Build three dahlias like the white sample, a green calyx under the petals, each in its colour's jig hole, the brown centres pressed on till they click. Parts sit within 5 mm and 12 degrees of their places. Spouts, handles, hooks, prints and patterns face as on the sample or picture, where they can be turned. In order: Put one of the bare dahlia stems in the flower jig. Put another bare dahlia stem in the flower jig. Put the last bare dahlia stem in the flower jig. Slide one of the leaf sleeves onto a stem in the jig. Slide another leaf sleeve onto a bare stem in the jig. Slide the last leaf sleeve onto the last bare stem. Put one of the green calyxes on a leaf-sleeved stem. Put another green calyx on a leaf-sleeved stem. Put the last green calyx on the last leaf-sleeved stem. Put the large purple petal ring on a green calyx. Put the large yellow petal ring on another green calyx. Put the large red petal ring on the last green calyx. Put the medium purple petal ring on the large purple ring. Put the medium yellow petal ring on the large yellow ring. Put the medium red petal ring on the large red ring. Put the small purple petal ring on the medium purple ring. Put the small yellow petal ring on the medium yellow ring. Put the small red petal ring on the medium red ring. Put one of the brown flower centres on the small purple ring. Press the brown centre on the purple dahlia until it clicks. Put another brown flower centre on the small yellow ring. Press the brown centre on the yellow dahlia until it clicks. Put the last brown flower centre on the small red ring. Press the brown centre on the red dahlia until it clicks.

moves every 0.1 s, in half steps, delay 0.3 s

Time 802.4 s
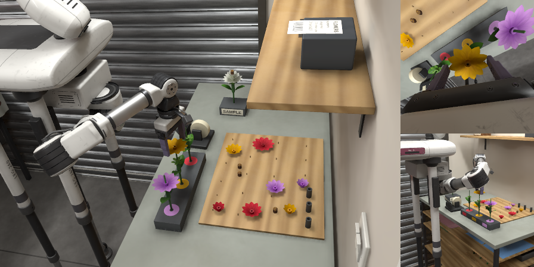C536 R457694498500600500449500414086e386650443

R501512499
R500512500
R499510499
R499510499
R500512500
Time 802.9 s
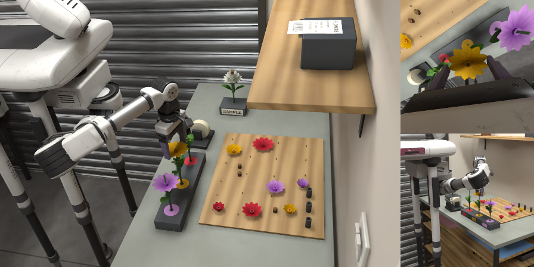C536 R457698498500600500449500414086e386652443

R500514500
R500512500500498500500
R500512500
R501512501
R500512500
